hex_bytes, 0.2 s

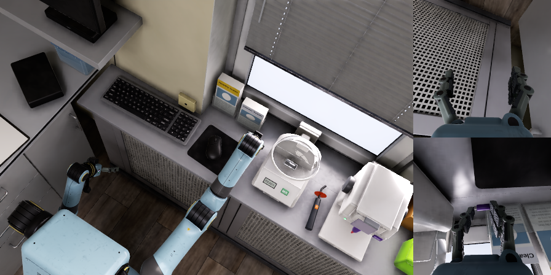R 295 1455 693, 25 85 47, -84 -5 54, 33. L -345 1752 692, 29 82 48, -94 15 32, 104. Camera 2329, 6 90 43, 100 -7 0

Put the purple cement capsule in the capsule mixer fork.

8917D37067C272083CC54800800800800800800000
